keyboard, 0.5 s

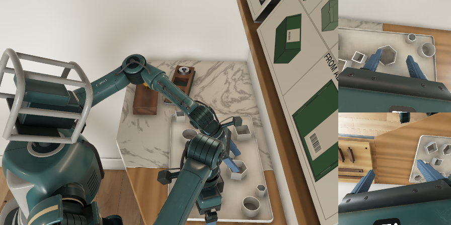R 75 739 501, 0 100 0, -27 0 96, 110. L 224 898 807, 59 80 -13, -20 -1 -98, 65. Base. Camera 986, 0 65 76, 100 0 0

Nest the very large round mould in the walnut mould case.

L> d27 f6 s107 e8
